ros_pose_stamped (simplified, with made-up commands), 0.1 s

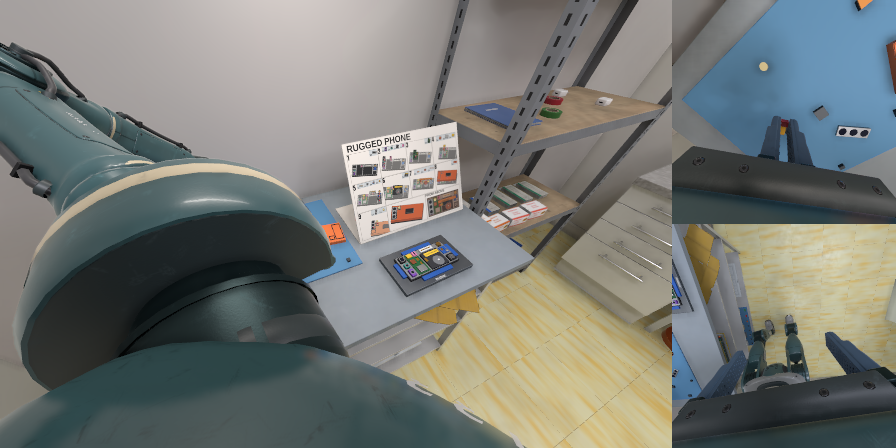R 328 -130 370, 0 0 -100, 0 -100 0, 110. L 61 653 69, 0 0 -100, 51 -86 0, 11. Base. Head 58 43. Camera 73 70 563, 39 62 -68, 85 -53 0
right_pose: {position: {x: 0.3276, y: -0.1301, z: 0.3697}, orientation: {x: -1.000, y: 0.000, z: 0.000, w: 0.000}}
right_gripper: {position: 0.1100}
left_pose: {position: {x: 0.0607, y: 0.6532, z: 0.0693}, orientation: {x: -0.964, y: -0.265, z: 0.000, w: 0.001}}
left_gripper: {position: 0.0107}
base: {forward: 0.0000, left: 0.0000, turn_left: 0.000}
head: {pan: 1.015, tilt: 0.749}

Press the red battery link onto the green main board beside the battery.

right_pose: {position: {x: 0.3279, y: -0.1300, z: 0.3696}, orientation: {x: -1.000, y: 0.000, z: 0.000, w: 0.000}}
left_pose: {position: {x: 0.1061, y: 0.6169, z: 0.0777}, orientation: {x: -0.994, y: -0.109, z: 0.003, w: -0.001}}
left_gripper: {position: 0.0000}
base: {forward: -0.0001, left: 0.0000, turn_left: 0.000}
